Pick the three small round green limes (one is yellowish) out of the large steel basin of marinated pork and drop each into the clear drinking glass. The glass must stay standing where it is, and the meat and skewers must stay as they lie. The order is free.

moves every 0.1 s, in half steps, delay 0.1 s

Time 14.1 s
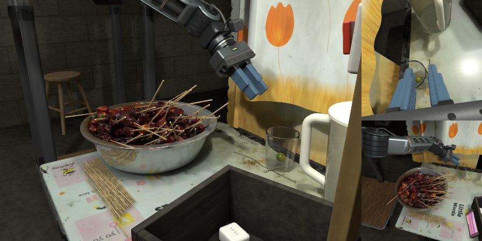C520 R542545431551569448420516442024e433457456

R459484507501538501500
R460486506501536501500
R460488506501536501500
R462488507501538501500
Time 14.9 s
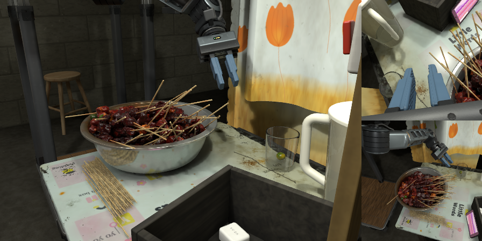C520 R524540433516571431402516493024e436456456

R460494509501538501500e518498501
R462494507503536500500
R462492507503536500500
R463494509501538501500
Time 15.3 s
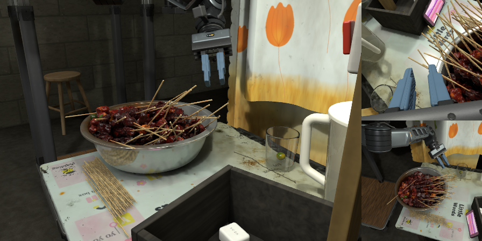C520 R517539434499572430403516517024e438456456

R463496509501538501500
R463496509503536500500
R460496509503536500500e506504500
R460496509501538499500
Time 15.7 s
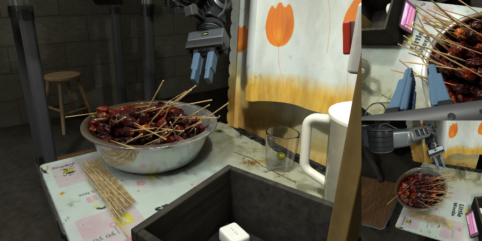C520 R509539436480573435411515544024e440458456

R463496509501538499500
R463498509503536500500
R462498510503536500500
R462500510501538499500e494510497
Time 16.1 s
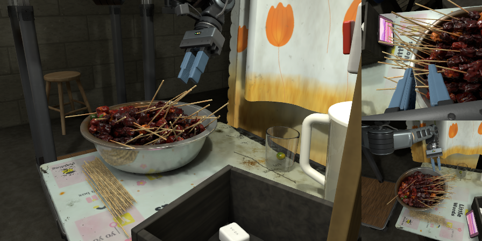C520 R501539438463574444427515567024e440459456

R462500510500538500500e501492501
R460500509500536500500e501478504
R461500512501536499500e494486503
R461500512501536499500e484502499
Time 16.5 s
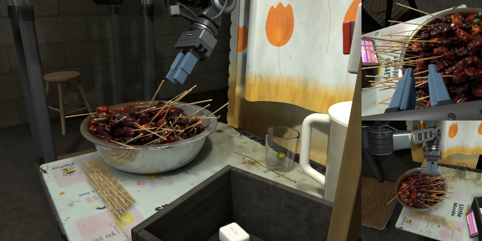C520 R493539439450575456448515584024e439458456

R459500510501536499500e487492502
R458502512501536499500e490480504
R458502512501536499500e484490502
R456504513501538499500e473502499
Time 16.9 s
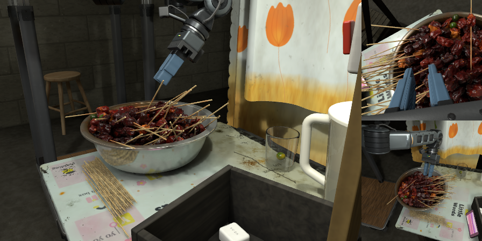C520 R484540442441576472474515595024e436456456

R455504512500538497500
R453506513500536497500
R451506513501536499500
R444510515501536499500
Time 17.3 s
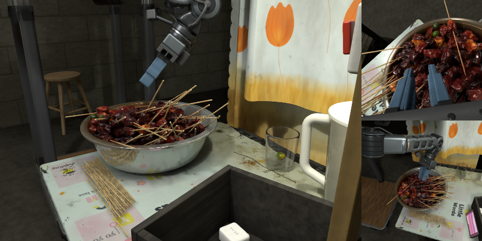C520 R474542444437577489501515599024e429457456

R441512515500536497500
R444512515500526497500
R451512513500516500500e458500506
R469508509
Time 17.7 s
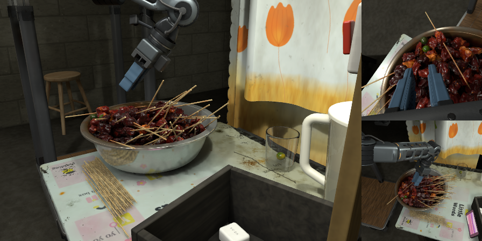C520 R462545447438578505526514596024e417459457

R489500503500502500500
hold
hold
R476510510
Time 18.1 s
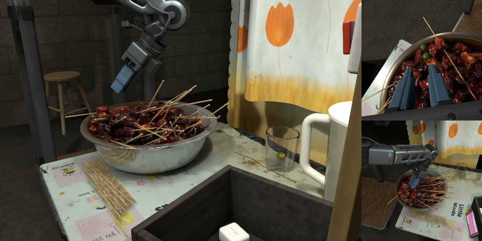C520 R458546448438578508529514595024e414459457

R454526519
R444538523
R449542523
R458540520e470516505
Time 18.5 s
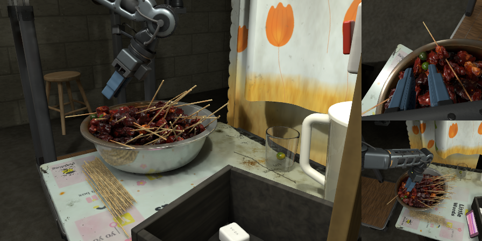C520 R450552450438578507529514595024e408461458

R469534514e480512503
R485518507
hold
R500498500
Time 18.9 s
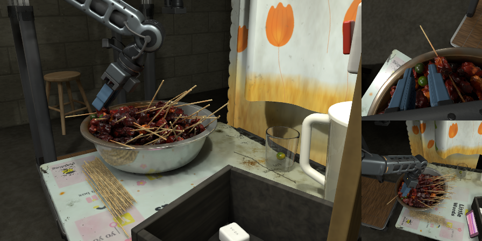C520 R443559453438578507529514595024e404464459

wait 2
R500496503
R499502501
R497510497499498499500
R497518494
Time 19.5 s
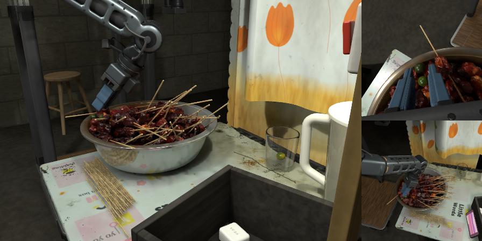C520 R443560453438578507529514595024e403465459

R497518497
R500514500
R500508500
R500504500
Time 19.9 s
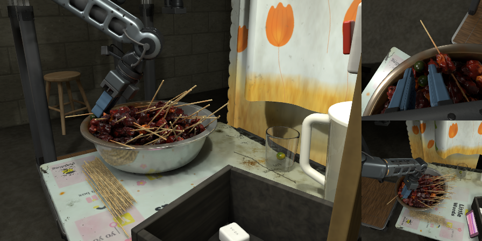C520 R443564452438578507528514595024e404468458

hold
R499498501
hold
hold
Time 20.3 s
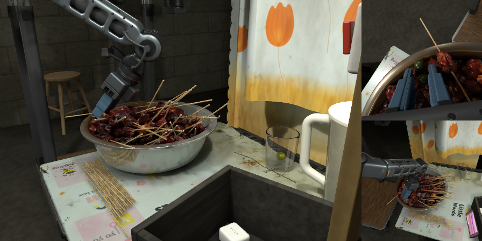C520 R443565452438578506528514595024e404468458

hold
R499498501500500500497
hold
hold
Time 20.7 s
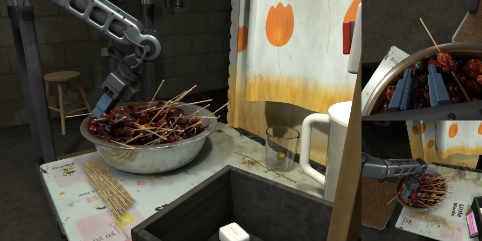C520 R443565452438578506528514595024e404468458

hold
R499498501500502500497
hold
R500498503500500500500
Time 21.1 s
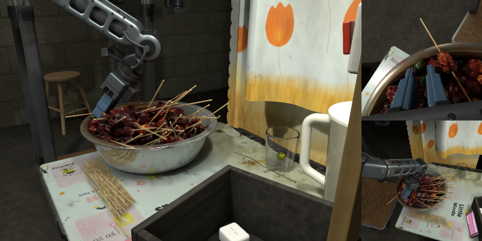C520 R443565452438578507528514595019e404468458

hold
R499496501500500500497
R499496501500500500496
R499498501500500500508
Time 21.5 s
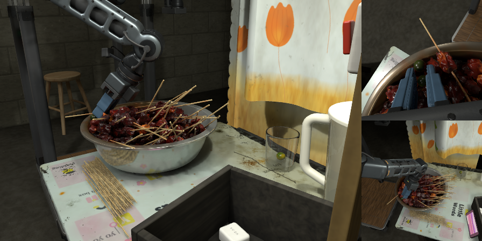C520 R443565452438578507528514595019e404468458

hold
hold
hold
hold
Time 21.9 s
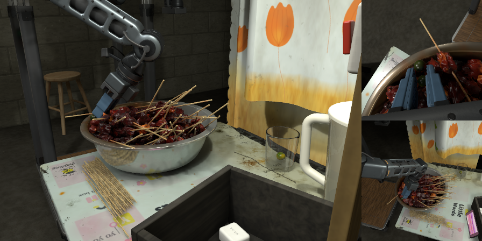C520 R443565452438578507528514595018e404468458

R501480501
R501462501
R503444500500498500500e499458507
R510432498500494500500
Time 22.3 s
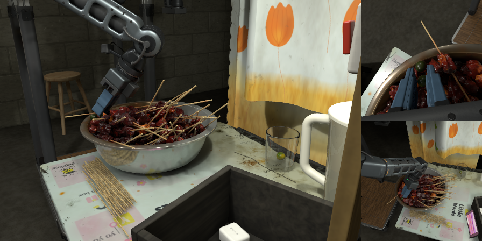C520 R443561452438578507528514595018e403466459

R523424494500482500500
R532428493500470503500
R544444490500464503500
R552462490500464503500
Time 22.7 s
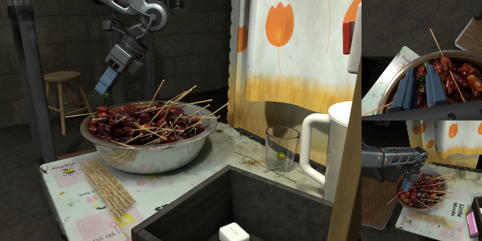C520 R447546451437578498515514598018e405455460

R554474488500464503500e551482494
R555482487499464501500e549482495
R552486487499464501500
R551488488499464501500
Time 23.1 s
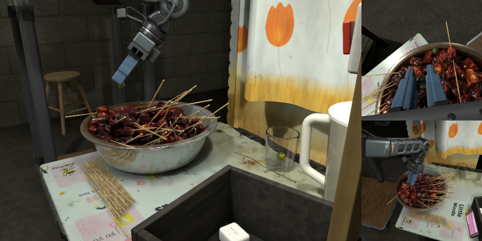C520 R459541448439577482488514598018e415451459

R548490491499464501500
R548492491499464501500
R547494490499464501500
R547494490499464501500
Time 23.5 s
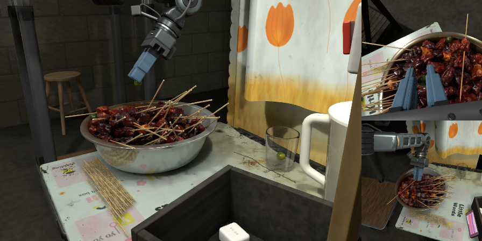C520 R470539445445576465462514591018e423450458

R544494490499464501500
R545494491499462501500e525488503
R542494491499464501500
R545494491497464500500
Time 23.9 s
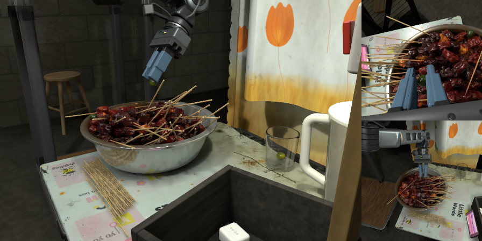C520 R480539443455575451438514577018e428449458

R542496491497464500500e501514496
R542496491499462501500e491526492
R542498491499464501500
R542498491497464500500
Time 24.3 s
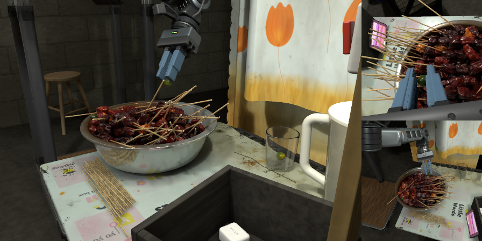C520 R490538441470574440419514557018e430450458

R542496491497464500500e493514496
R542496491497464500500e483530492
R544498493497464500500
R544500493497464500500
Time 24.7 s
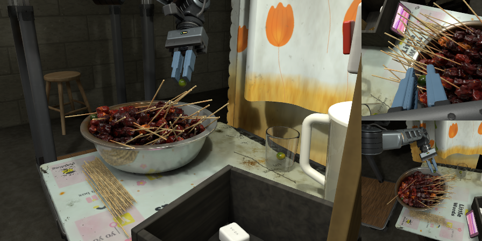C520 R499538438487573433407514533018e428454457

R544500493499462499500
R542500494499462499500
R544498495499464499500
R545500494497464500500
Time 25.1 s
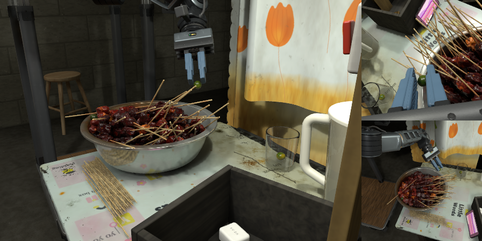C520 R509539436506572431401514506018e427454457

R544502493496464499500
R544502493497464497500
R545502494499462499500
R545504494499462499500e494502500
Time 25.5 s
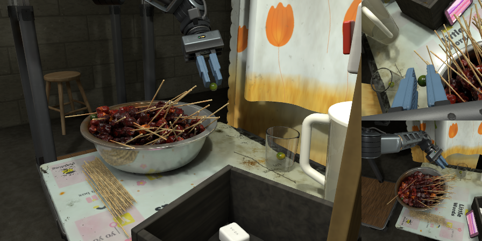C520 R519540435525570433403515479018e426455457

R548506494499464499500e499504499
R548504494499464499500e501506499
R549506495499464499500e500508497
R549508495499464499500e506510497
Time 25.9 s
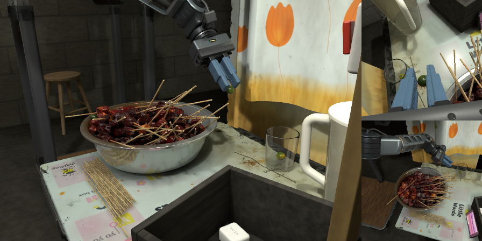C520 R529542433542570442413514453018e426456456

R551512494499464496500e511510497
R552514492499464496500e520510497
R555520492499462499500e527514496
R558526492499462499500
